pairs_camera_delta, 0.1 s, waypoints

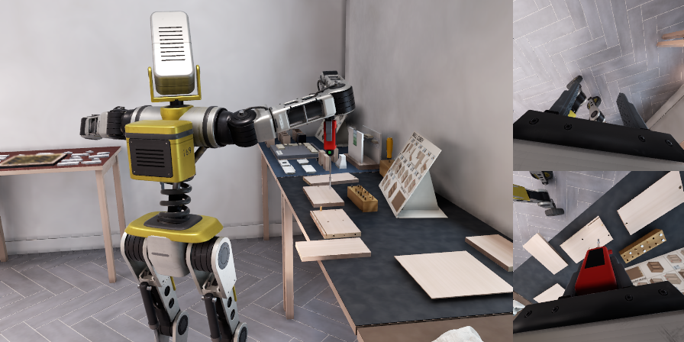R 273 -128 1690, 4 97 24, 29 -24 93, 42. L -345 65 1876, 3 96 26, 95 -12 30, 70. Base. Camera 1432, -3 -97 -25

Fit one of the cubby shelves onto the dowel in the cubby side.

R: position x=+1 y=-1 z=+0 rotation rx=-0.1 ry=+0.0 rz=+0.3 grip=-10 | L: position x=+1 y=+0 z=+0 rotation rx=-0.4 ry=+0.1 rz=-0.1 | base forward=-57 left=-3 turn_left=+5.3
